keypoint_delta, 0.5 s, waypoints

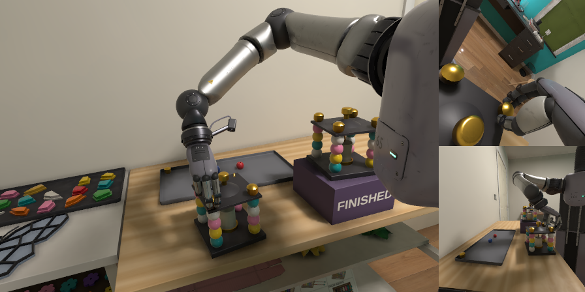R -40 287 446, 0 100 1, 15 1 -99, 17, tips 13 24 104, 20 54 105, 5 54 105, -9 36 47. Base. Camera 1239, -3 36 93, 100 9 0

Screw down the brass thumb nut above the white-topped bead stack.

R500500501521500477479499517t501506499i499496499m500496499r500500500 B500500500
